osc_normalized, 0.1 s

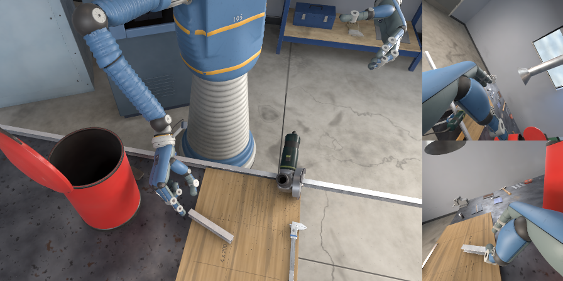R 713 -625 1012, 68 30 -67, 39 -92 0, 29, tips 31 45 187, 27 129 205, 11 70 120, -19 65 107. L 725 79 1464, -9 -99 -8, -97 7 25, 154, tips 26 17 196, 37 -167 199, 7 -168 200, -22 -169 194. Camera 1233 -860 2071, -52 34 -78, 54 84 0

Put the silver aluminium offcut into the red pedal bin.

[0.000, 0.000, 0.000, 0.000, 0.000, 0.000, -0.35, 0.004, 0.024, 0.004, 0.003, 0.014, -0.008, 0.000, 0.000, 0.000, 0.000, 0.000, 0.000, 0.000, 0.000, 0.000, 0.000, 0.000, 0.000, -1.00, 0.000, 0.000, 0.000, 0.000, 0.000, 0.000, 0.000, 0.000, 0.000, 0.000, 0.000, 0.000]
